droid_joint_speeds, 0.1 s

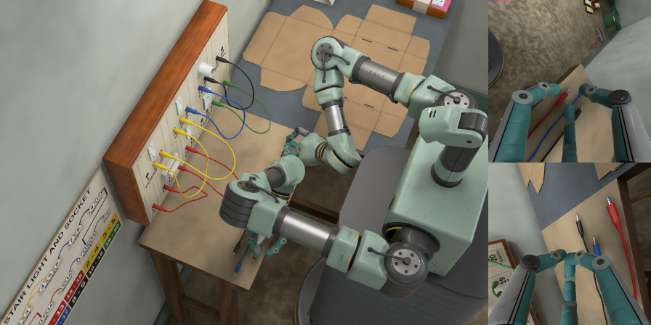R joints 82 20 -127 137 90 -152 63, 430 -169 64, 72 -29 -63, -29 70 -66, 1, tips 0 -14 147, 3 -2 141, -6 4 143. L joints 93 3 -130 106 131 -118 52, 381 167 43, -1 72 -70, 0 70 72, 36, tips 0 26 146, 23 -13 147, -22 -13 147. Torso joints 366. Base. Camera 155 766 1660, 20 -45 -87, -91 -41 0

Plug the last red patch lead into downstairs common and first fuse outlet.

[0.00, 0.00, 0.00, 0.00, 0.00, 0.00, 0.00, 1.00, 0.000, 0.000, 0.000, 0.000, 0.000, 0.000, 0.000, 0.000, 0.000, -0.03, 0.07, 0.05, 0.01, -0.08, 0.04, 0.00, 0.76, 0.000, -0.026, 0.000, -0.018, 0.014, 0.000, 0.031, 0.020, 0.000, 0.000, 0.000, 0.000, 0.00]
